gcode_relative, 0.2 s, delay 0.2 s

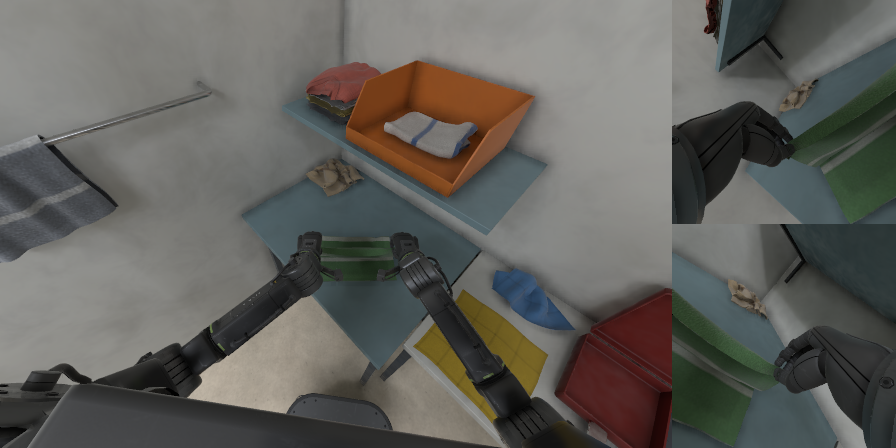R 544 -112 905, 37 4 -93, 92 10 37, 0, tips 14 36 102, 18 50 105, 3 49 104, -11 46 102, -23 47 92. L 520 112 904, 37 4 -93, -92 -9 -37, 0, tips 14 -37 103, 17 -51 106, 3 -47 105, -11 -43 102, -23 -44 92. Base. Head 7 50. Camera 129 9 1503, 63 8 -77, 12 -99 0

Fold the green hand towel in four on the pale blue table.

T1 G91 G1 X0.5 Y0.1 Z0.7 A-0.2 B-0.2 C0.0 S0.5
T1 M100 (ring) 0.0 -0.9 0.0
T2 G91 G1 X1.0 Y0.2 Z1.0
T2 M100 (middle) -0.4 1.3 -0.7
T2 M100 (ring) 0.0 1.1 0.0
